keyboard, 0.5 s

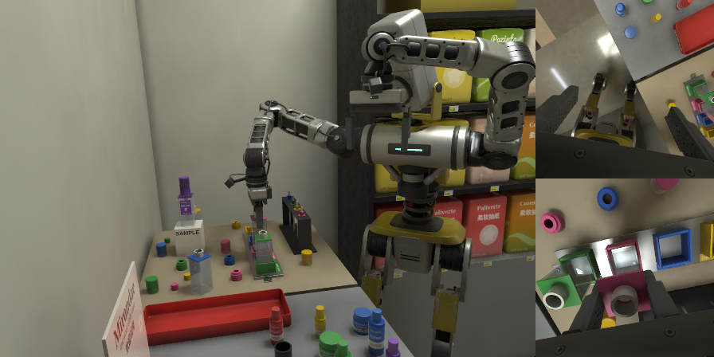R -51 446 1210, 0 100 0, -16 0 99, 46. L 236 159 891, 0 100 0, -86 0 51, 110. Base. Camera 1395, -1 24 97, 100 5 0

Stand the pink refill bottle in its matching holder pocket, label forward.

R> f30 x5
